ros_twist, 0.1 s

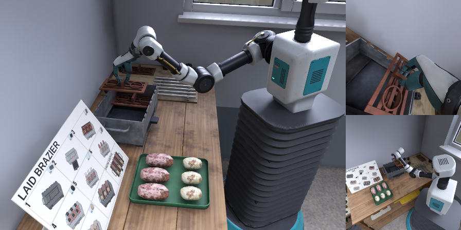R 673 -308 1001, -1 0 -100, 87 -50 0, 7, tips 15 35 125, 24 57 125, 6 57 126, -10 42 56, -22 42 51. Base. Camera 891 762 1561, -33 -76 -57, -93 37 3

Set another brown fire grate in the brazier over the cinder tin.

twist: {linear: {x: 0.074, y: 0.220, z: -0.019}, angular: {x: 0.00, y: 0.00, z: 0.00}}
gripper: {position: 0.000}
thumb: {thumb_x: 0.000, thumb_y: 0.000, thumb_z: 0.000}
index: {index_x: 0.000, index_y: 0.000, index_z: 0.000}
middle: {middle_x: 0.000, middle_y: 0.000, middle_z: 0.000}
ring: {ring_x: 0.000, ring_y: 0.000, ring_z: 0.000}
little: {little_x: 0.000, little_y: 0.000, little_z: 0.000}
cmd_vel: {linear: {x: 0.000, y: 0.000}, angular: {z: 0.00}}
